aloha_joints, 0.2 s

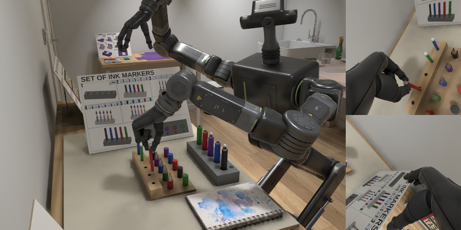R joints 142 62 -74 97 -87 107 -145, 449 -339 372, 0 0 -100, 100 0 0, 96, tips 15 -12 123, 21 106 124, 4 106 125, -13 107 122, -28 104 102. L joints 98 21 -64 76 80 -76 0, 624 17 141, 0 0 -100, -61 79 0, 0, tips 15 -36 124, 17 -54 126, 6 -44 68, -10 -40 60, -21 -40 54. Torso joints 150. Base. Camera 1026 709 536, -54 -77 -35, -81 58 -2
[1.718, 0.358, -1.115, 1.329, 1.390, -1.324, 0.008, 0.00, 0.015, -0.036, 0.124, 0.017, -0.054, 0.126, 0.006, -0.044, 0.068, -0.010, -0.040, 0.060, -0.021, -0.040, 0.054, 2.470, 1.085, -1.294, 1.693, -1.516, 1.872, -2.523, 1.00, 0.015, -0.012, 0.123, 0.021, 0.106, 0.124, 0.004, 0.106, 0.125, -0.013, 0.107, 0.122, -0.028, 0.104, 0.102, 0.150, 0.000, 0.000, 0.000]

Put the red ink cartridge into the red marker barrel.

[1.754, 0.398, -1.096, 1.490, 1.384, -1.391, 0.171, 0.00, 0.017, -0.046, 0.121, 0.018, -0.043, 0.122, 0.006, -0.044, 0.065, -0.010, -0.041, 0.057, -0.021, -0.041, 0.053, 2.470, 1.085, -1.294, 1.694, -1.516, 1.872, -2.522, 1.00, 0.015, -0.012, 0.123, 0.021, 0.106, 0.124, 0.004, 0.106, 0.125, -0.013, 0.107, 0.122, -0.028, 0.104, 0.102, 0.150, 0.000, 0.000, 0.000]
